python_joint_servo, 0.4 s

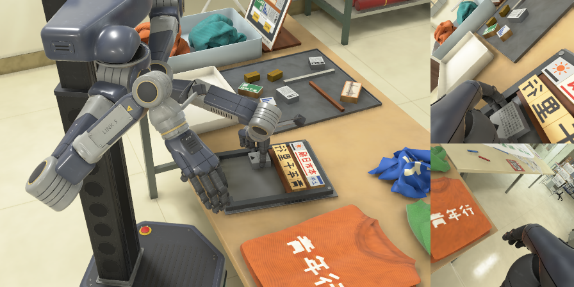R joints 106 70 -53 128 66 -104 38, 302 -440 266, 0 0 -100, 82 -57 0, 96, tips 15 -12 123, 21 106 124, 4 106 125, -13 107 122, -28 104 102. L joints -80 70 93 62 -104 -100 125, 379 -20 32, 0 0 -100, 34 -94 0, 46, tips 15 -16 124, 24 -76 125, 7 -76 126, -10 -43 56, -22 -41 51. Torso joints 554. Base. Camera 497 -1331 1063, -15 79 -60, 99 16 -4
right.servo_j([1.857, 1.218, -0.933, 2.235, 1.159, -1.813, 0.662])
right.gripper.move(0.096)
right.move_thumb(0.015, -0.012, 0.123)
right.move_index(0.021, 0.106, 0.124)
right.move_middle(0.004, 0.106, 0.125)
right.move_ring(-0.013, 0.107, 0.122)
right.move_little(-0.028, 0.104, 0.102)
left.servo_j([-1.388, 1.228, 1.624, 1.089, -1.810, -1.747, 2.185])
left.gripper.move(0.046)
left.move_thumb(0.015, -0.016, 0.124)
left.move_index(0.024, -0.076, 0.125)
left.move_middle(0.007, -0.076, 0.126)
left.move_ring(-0.010, -0.043, 0.056)
left.move_little(-0.022, -0.041, 0.051)
torso.move(0.554)
base.move(0.000, 0.000, 0.000)

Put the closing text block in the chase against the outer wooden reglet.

left.servo_j([-1.397, 1.226, 1.621, 1.096, -1.812, -1.743, 2.181])
left.gripper.move(0.049)
left.move_thumb(0.015, -0.013, 0.124)
left.move_index(0.024, -0.079, 0.126)
left.move_middle(0.007, -0.078, 0.126)
left.move_ring(-0.010, -0.042, 0.056)
left.move_little(-0.021, -0.041, 0.051)
